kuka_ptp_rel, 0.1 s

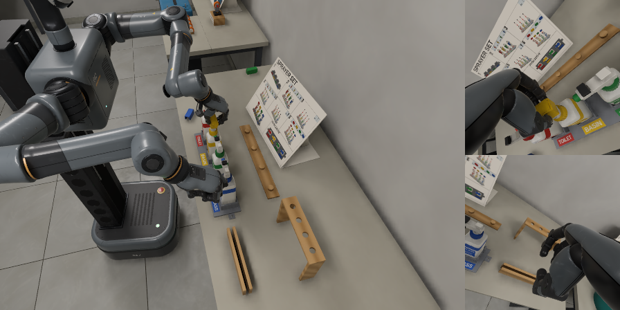R joints 98 128 -98 126 92 -52 20, 471 -469 1085, -1 0 -100, 100 -1 -1, 11, tips 17 27 107, 26 65 109, 6 44 74, -13 40 67. L joints 93 25 -82 101 73 -100 104, 500 -80 986, -24 17 -95, -94 -28 19, 20, tips 16 -29 123, 25 -65 124, 6 -65 124, -13 -42 56. Torso joints 643. Base. Camera 505 -873 1720, 5 64 -76, 100 -8 0

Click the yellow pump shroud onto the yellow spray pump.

R: GRIP(11.3)
L: PTP_REL {A1 0.00, A2 0.29, A3 -0.49, A4 1.20, A5 -1.19, A6 0.27, A7 0.78}
L: GRIP(5.1)
